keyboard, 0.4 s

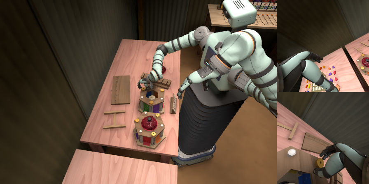R 3 965 870, 0 100 0, -85 0 52, 35, tips 12 15 104, 20 64 105, 5 62 105. L 173 458 393, 0 100 0, 97 0 24, 81, tips 13 10 103, 18 -89 104, 3 -90 105. Base. Camera 1987, -3 76 66, 100 3 0

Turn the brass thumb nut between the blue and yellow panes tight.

R> d1 f1 w1 q34 x1 index -1 -1 0
